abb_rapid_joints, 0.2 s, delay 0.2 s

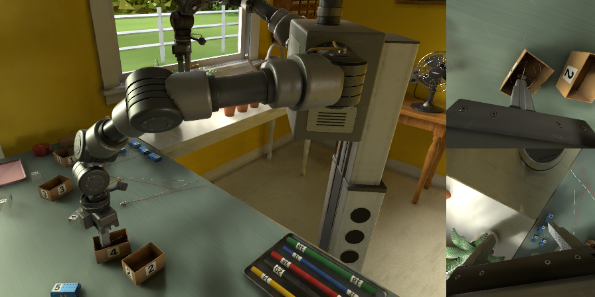R joints 127 41 -128 96 -76 26 139, 536 -375 340, 0 0 -100, 0 100 0, 110. L joints 90 22 -137 63 -46 20 -169, 624 325 45, 0 0 -100, -78 62 0, 0. Torso joints 783. Base. Camera 250 924 654, 8 -89 -46, -100 -9 1
T_ROB_R: MoveAbsJ [127.4,40.6,-128.0,96.1,-75.5,26.1,139.5], vmax, fine, tool0;
T_ROB_R: g_MoveTo 110.0;
T_ROB_L: MoveAbsJ [90.2,21.5,-137.4,62.6,-45.9,19.9,-169.2], vmax, fine, tool0;
T_ROB_L: g_MoveTo 0.0;
Set_torso [783.3];
Set_base [0.0,0.0,0.0];

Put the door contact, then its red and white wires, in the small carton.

T_ROB_L: MoveAbsJ [86.2,22.2,-131.0,59.3,-50.3,17.1,-150.3], vmax, fine, tool0;
